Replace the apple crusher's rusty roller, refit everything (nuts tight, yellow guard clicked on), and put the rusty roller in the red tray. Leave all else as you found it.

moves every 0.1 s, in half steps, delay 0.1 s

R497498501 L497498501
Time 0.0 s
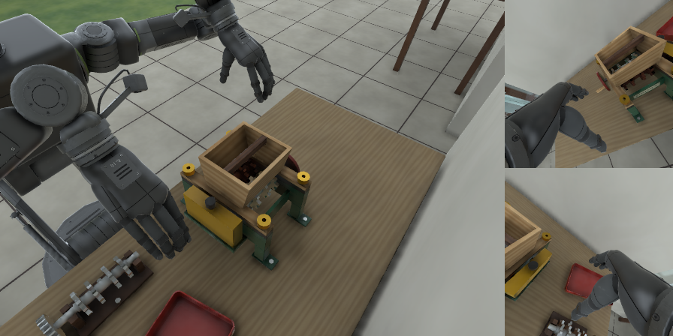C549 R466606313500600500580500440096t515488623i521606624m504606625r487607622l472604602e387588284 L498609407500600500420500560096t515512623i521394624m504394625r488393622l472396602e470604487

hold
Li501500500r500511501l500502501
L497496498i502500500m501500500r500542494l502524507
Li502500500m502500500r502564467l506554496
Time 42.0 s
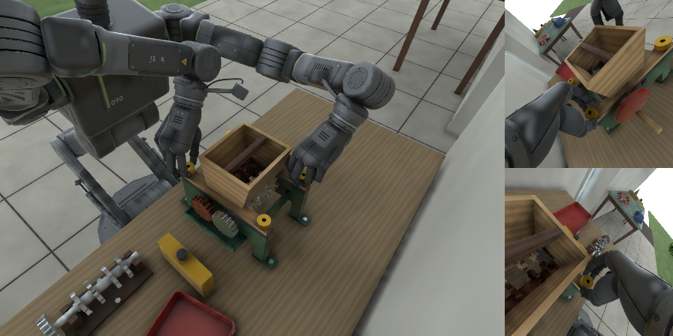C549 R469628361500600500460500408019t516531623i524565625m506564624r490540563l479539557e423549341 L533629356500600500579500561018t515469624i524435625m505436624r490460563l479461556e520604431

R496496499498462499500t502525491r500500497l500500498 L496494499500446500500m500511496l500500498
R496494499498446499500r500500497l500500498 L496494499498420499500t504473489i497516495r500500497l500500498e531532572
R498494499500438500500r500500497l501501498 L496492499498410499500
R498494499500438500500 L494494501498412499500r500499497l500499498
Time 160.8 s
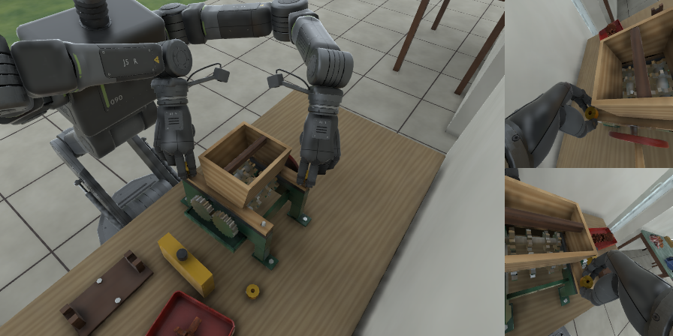C549 R469629361500600500509500400019t515529624i524563626m506563625r490543556l478542550e418554332 L533628356500600500516500599019t515469624i524435625m506437625r490457556l478458551e528589456

R499500502500560500500e524476543 L500500500500558500500
R499500502500568500500 L499496502500566500500t502480494i498512496m500509497
R499500502500566500500 L499496502500566500500
R497500501500550500500 L499498502500550500500
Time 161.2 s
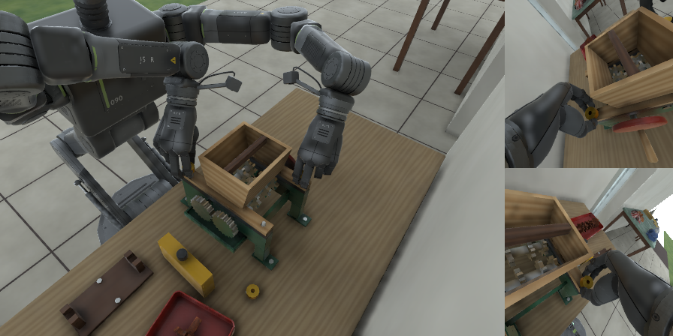C549 R469629361500600500475500403019t515529624i524563626m506563625r490543556l478542550e422551338 L533629356499600500547500588019t515469624i524435625m506437625r490457556l478458551e527592449

R497498501500526500500 L497498501500526500500
hold
hold
R499500502t502517495i498489496m500493497 Lt501485495i499510497m500507497
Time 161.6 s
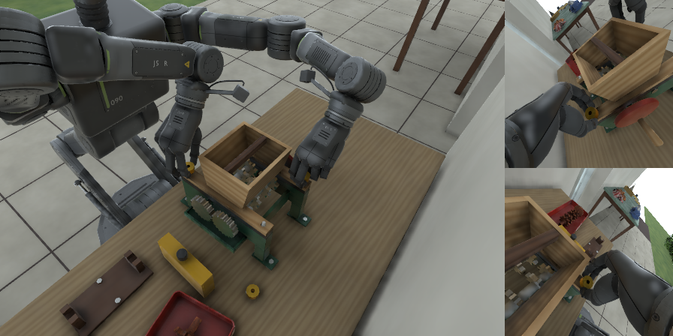C549 R469629361500600500455500411019t515529624i524563626m506563625r490543556l478542550e425552339 L533629356499600500565501576019t515470624i524435625m506437625r490457556l478458551e525594443

Rt501506499i499496499m500498499 Lt500495499i500503499m500502499
Rt500499500i500501500m500501500 Lt500501500i500499500m500499500
Rt500499500i500501500m500501500 Lt500501500i500499500m500499500
Rt500498500i500502500m500502500 Lt500502500i500498500m500498500
Rt500498500i500502500m500502500 Lt500502500i500498500m500498500
Rt500495500i500506500m500505500r500499501l500499501 Lt500506500i500494500m500494500r500501501l500501501
Rt500494500i500508499m500508500r500499502l501497503 Lt500507500i500494500m500492500r500501502
Ri500506499m500506500r500498506l501497506 Lt500505500i500497500m500494500r500502506l501502505
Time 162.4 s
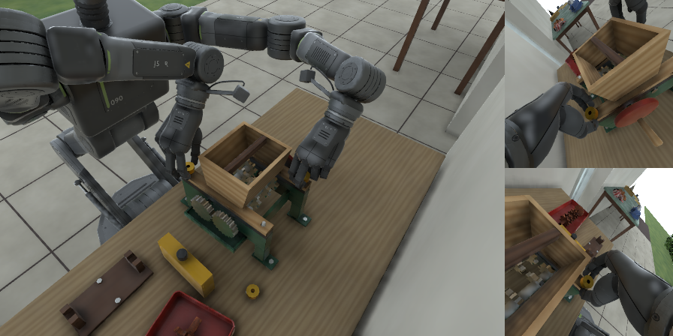C549 R470629361500600500455500411027t515525625i524568626m506567626r490543556l478542551e425552339 L533629356499600500565501576027t515474625i524431625m506433626r490457556l478458551e525594443

Ri500502500m501503500r500499504l501499504 Lr500501504l501501504
Ri500499500l500500502 Lr500503504l501501506
Rt501500500i500499500r500498503l500500502 Lr500501505l500501504
R494498501499498497500r500498503 L497498501502498501500l500501504
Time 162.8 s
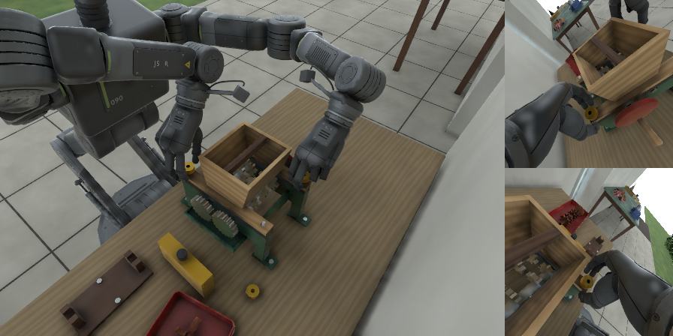C549 R470629361500600500455500411037t514521625i524573626m506573626r490541561l478540555e425552339 L533629356499600500565501576036t515478625i524428625m506427626r490459561l479460556e525594443

R486500503494480487500r500499503 L491500503508480510500l500500502
R474502502491464477500r500500502l501500502 L482504502514464519500e503496509
R471500485491466477500 L473502487514466519500r500500501
R478500464494480487500r500501502l500500502 L473498468508480510500
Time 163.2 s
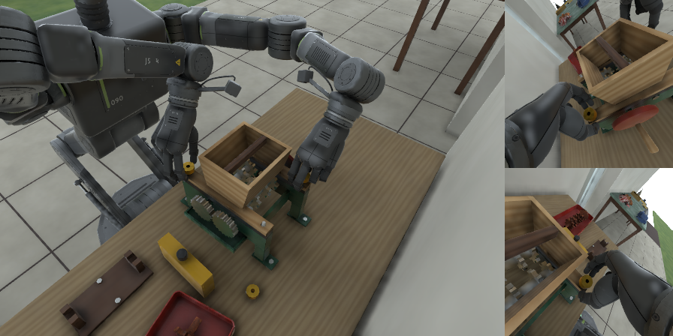C549 R467629361510599497469500405036t515521625i524572626m507573626r490539564l479539558e419549337 L531629356491599505553500585036t515479625i524428625m506427626r490460565l478461560e525593444

R513500458499492494500l500500501 L503500456
R548500467e511512498 L542500456
R558500507t504509500 L558502493500500500500t496491499
R542500559t507513499 L553500550t492486499
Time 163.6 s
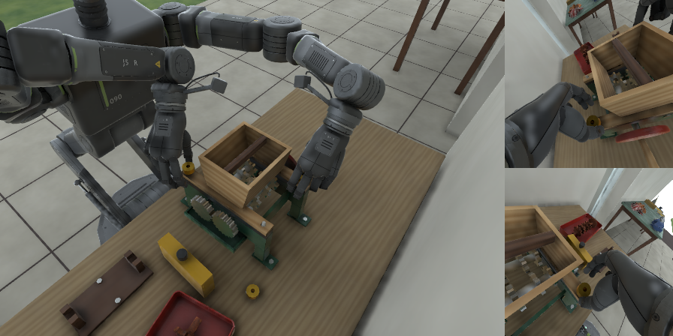C549 R471629356514599497475500403045t512513625i524572626m507573626r490540566l479539559e419551336 L534629350488599507548500588045t519487625i524428625m506427626r490460566l478461560e520593433

R506498584t502507499 L526498580t497493499
R474494567t500501500 L491492571t500499500m501501500e535500584
R452498535t499498500m499495499 L458494544t501502500e520498559
R436498520m497486497 L441496535i502515499e514500551
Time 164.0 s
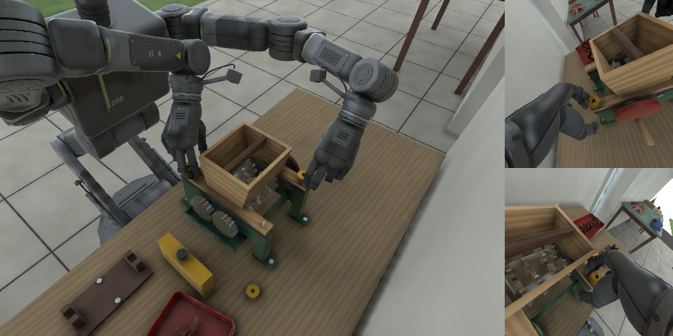C549 R474629365514599496474499403040t516523624i524572626m510585628r490540566l479539559e424549342 L539630359488599506547500588040t514476624i521415626m506427626r490460566l478461560e526594445

R443496488m497481496 L440496503i501519498e501500506
R464496442i495489499m499485496 L446498454i499517498m502509498e480500441
R507498421i496488498m500497499 L486498421i500503499m501511497
R547504433i499496499m500503501 L531504422i500497501m500503499
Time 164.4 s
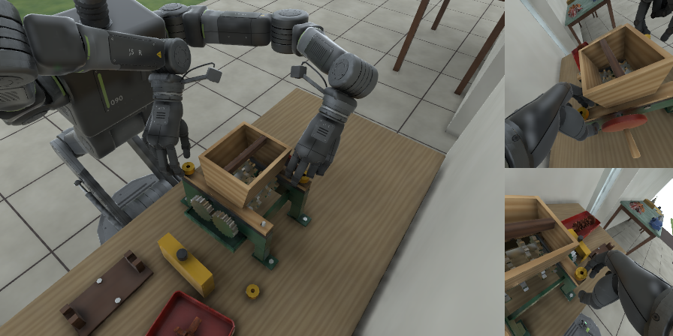C549 R465629363515599496475500403035t515521624i524574626m506569624r490540566l479539559e418548337 L529629359488599506548500588035t515478624i524432624m506426626r490460566l478461560e527593448

R564504476i500501500 L556506463i500495501m501500500
R554502538t508508500m500504501e553500543 L561504527t491491499m500498501
R523500580t506511500i501502501 L540500573t493488499
R485494579t502503500 L507492579t498497499
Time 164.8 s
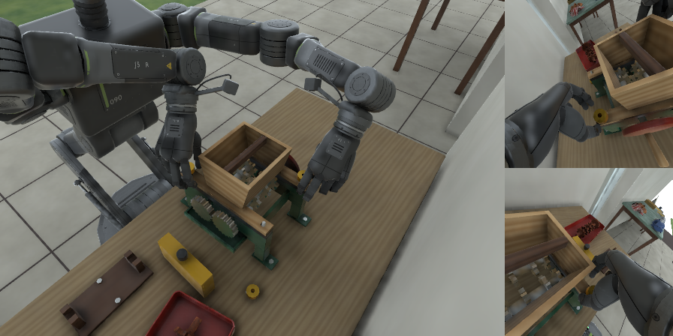C549 R474630357513599497474501403037t514519624i523572625m506572625r490540566l479539559e421551337 L537630351487599508548500588038t516481625i524428625m506429625r490460566l478461560e521593434

R459496547t499500500m500499500 L470492555t501500500
R438498524t499499500m498489498 L444496537t501502500i501511499e518500553
R436498505t499499500m497482497 L437496518i501519499
R455498463i496493499m498482497 L440496474i500520498m503505499
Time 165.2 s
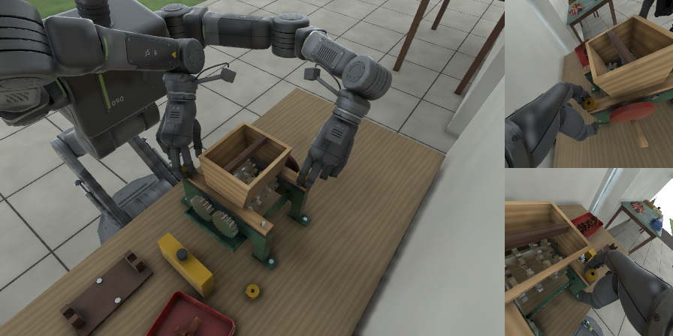C549 R470629366514599496474500403045t515522624i527579626m507584627r490540566l479539559e423548341 L536630360488599506547500588045t515478624i524414626m503423626r490460566l478461560e528594449

R490498426i496488498m500494499 L466498432i500509499m503512498
R532500423m500501500 L513502420i501499500
R561502452i500499500m501504501 L548506439i500495501m500501500
R558500515i501501501 L562502501t495495500m500499500
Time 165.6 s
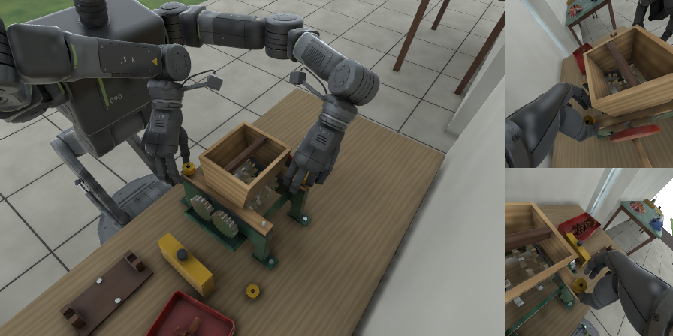C549 R468629356514599497475501403042t508513624i523570625m506570624r490540566l479539559e417551334 L531629352487599508548499588042t523487625i524431625m506429625r490460566l478461560e521593435

R537502571t509512500e560496557 L552502559t492488499e524500550
R500498587t503506500i500501500 L522498582e543500594
R469494561t501501500 L482492567t500499500
R447498529t499499500 L452494543i501507499
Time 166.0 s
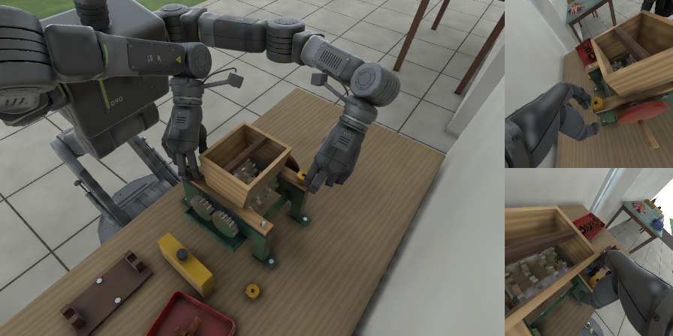C549 R475629365514599496474500403040t516522624i524572626m509582627r490540566l479539559e424550342 L540630359488599506547500588040t514477624i521417626m506428625r490460566l478461560e526593446

R431498516t499499500m496485497 L436494531i502516499
R445498482m496481497 L440494493i501520498
R470496437i497489499m498486497 L450498445i500516498m504510499
R517498420i498490499m500499500 L497500418i501502500m501509499
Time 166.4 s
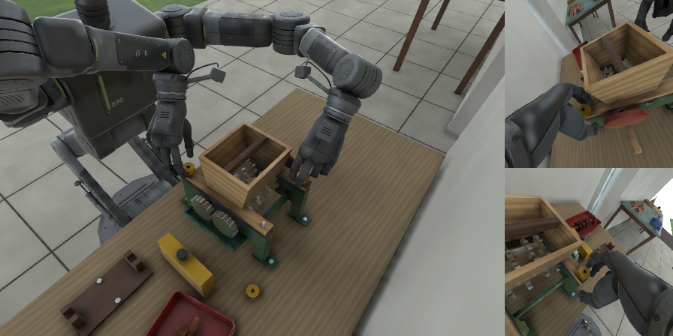C549 R465629365514599496475500403039t515521624i525579626m506572625r490540566l479539559e420548339 L531629361488599507548500588039t515479624i523429625m506421626r490460566l478461560e528594451

R553504435i500498500m501503501 L538506425i500496501m500502500
R563502489i500501500m501505501 L560502475
R549502550t509510500e556498550 L558502539t491490499m500499500e509496523
R515498585t505510499 L533498577t495491499m500499500e536498582
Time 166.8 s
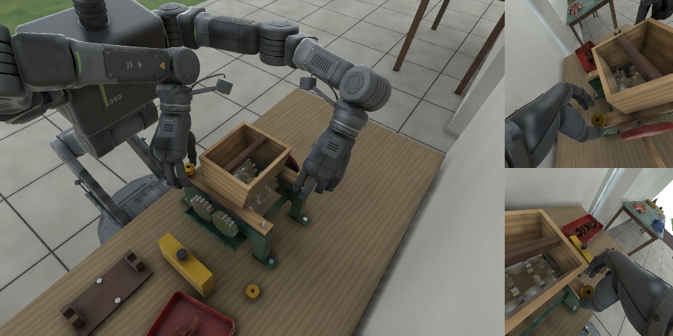C549 R472629356514599497475501403042t512514625i523571625m506571625r490540566l479539559e419552334 L535629350487599507548500588041t518485625i524429625m506429625r490460566l478461560e520594433

R479494575t501502500 L498492578t499498500i500499500e538500591
R455496542 L464492550e525502567
R437498523m497488498 L441496535t501501500i502513499
R438498506502498504500m496481497 L442496519501500498500i502520499
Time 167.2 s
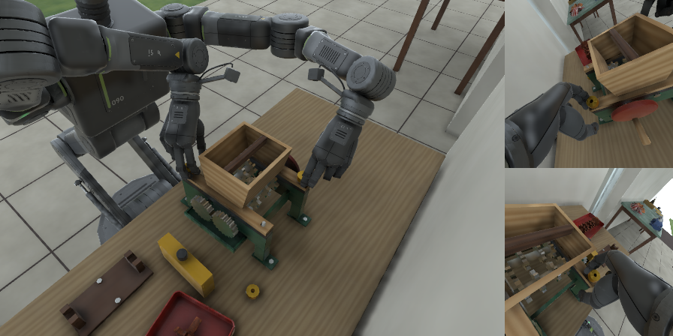C549 R473629366514599496474499403043t516522624i524573625m510587627r490540566l479539559e424549342 L537630360488599506547500588043t514478624i521412626m506427625r490460566l478461560e527593447

R458496479503490507500i496491499m498482497 L448496492499494497500i500519498
R493498459502470511500i497487499m500495499 L479498467497470491500i500506499m502512498
R528502461503438521500i499491499m501502501 L511502462495436482500i500498500
R538502480502430523500i500499500m501505501 L525504473495430479500i500495501m500501500e502460537
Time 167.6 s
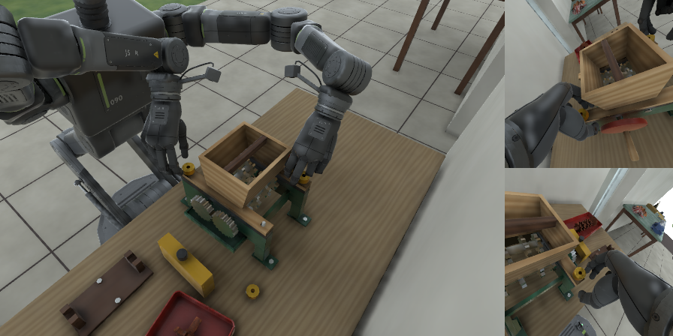C549 R465629364511599498483500401033t516521624i523572625m506567624r490540566l479539559e418549336 L529629360491599504540500592033t515478624i524433624m507427625r490460566l478461560e528593452

R523498494500454514500i501502500 L518498491493454486500e502468530
R505496503498482503500 L503494499m500498500
hold
hold
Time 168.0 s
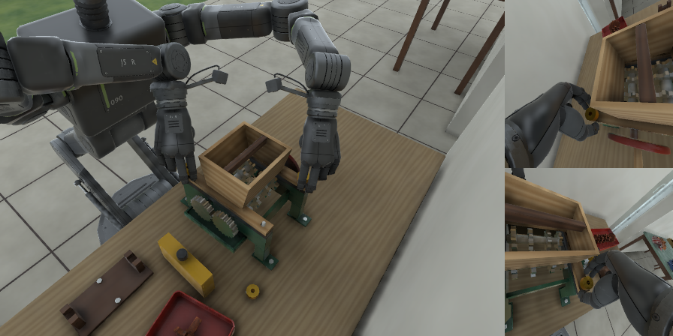C549 R469629361501600500516500401035t516522624i524572625m507572625r490540566l479539559e416552332 L533629356499600500508500600036t515478624i524428625m507428625r490460566l478461560e528587457

R498498499
hold
R497498498
L496498499
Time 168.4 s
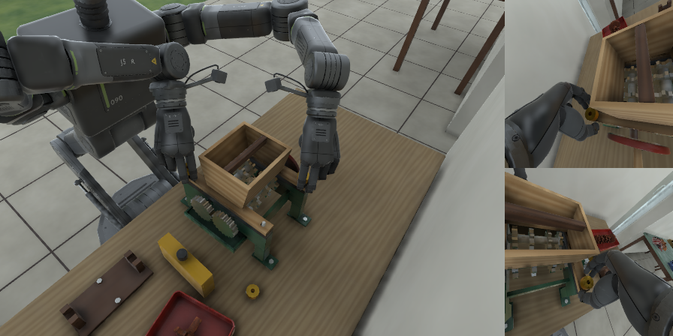C549 R470629361501600500516500401035t516522624i524572625m507572625r490540566l479539559e416552332 L533629356500600500509500600036t515478624i524428625m507428625r490460566l478461560e528587457

R496498499
hold
hold
hold
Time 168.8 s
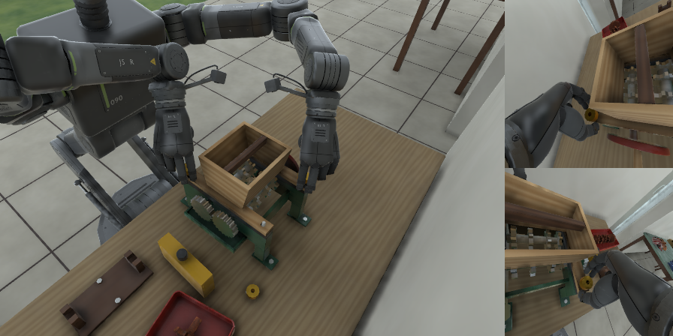C549 R469629360501600500516500401035t516522624i524572625m507572625r490540566l479539559e416552332 L533630356500600500509500600036t515478624i524428625m507428625r490460566l478461560e528587456

R487498506501538488500e510490517 L492498504507538512500e498538467
R477498506500574478500e520486528 L486498507509574523500
R473498489500572478500 L475500490506572523500
R480500465499542487500 L472498469503542514500
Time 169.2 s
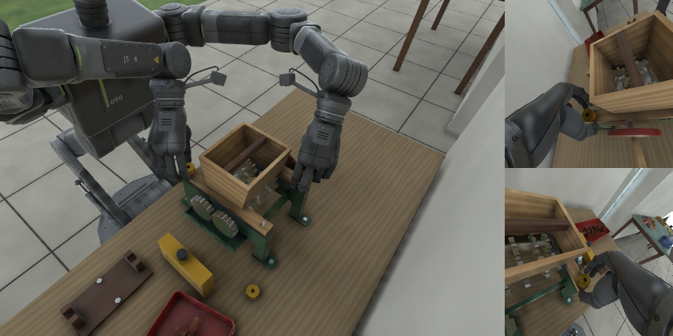C549 R467629361510600498486500401035t516522624i524572625m507572625r490540566l479539559e417551334 L531630356491599505537499593036t515478624i524428625m507428625r490460566l478461560e528593451

R508498460499516494500 L500496457502516504500
R544498467 L536496457
R558500507t503508499 L558498493t497491499
R545500559t507513499 L554498548500500500500t494486499
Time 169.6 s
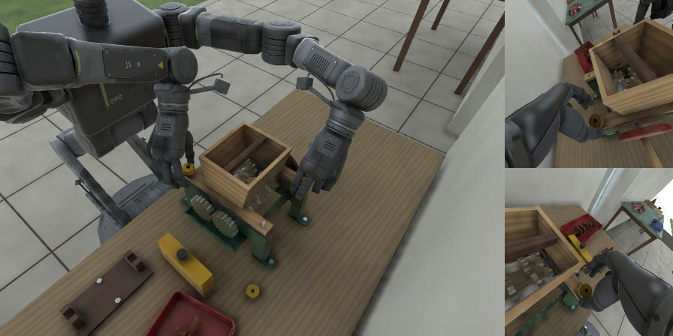C549 R471629356514599497474500403045t511512625i524572625m507572625r490540566l479539559e417552333 L533629350488599507548500588045t518488625i524428625m507428625r490460566l478461560e522594436

R509500583 L529500579
R477496566t500501500e518486534 L493494572t500499500
R452496535 L460494545e522500561
R435498521m497486498 L443496534t501502500i501515499
